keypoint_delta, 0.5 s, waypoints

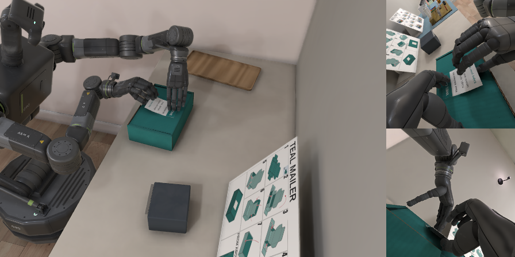R -120 764 908, 83 47 -29, 48 -88 -5, 36, tips 14 19 125, 21 69 125, 4 69 125, -12 70 122, -27 72 109. L -46 778 938, -2 100 8, 5 -8 100, 96, tips 15 12 123, 21 -106 124, 4 -106 125, -13 -106 122, -28 -104 102. Base. Camera 1674, 3 71 70, 100 -4 0

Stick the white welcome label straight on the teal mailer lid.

R463491495497509514504502513t499500500i500500500m500500500r500500500l500500500 L502510496497494509497503510t500500501i500500500m500494500r500500500l500499500 B500500500
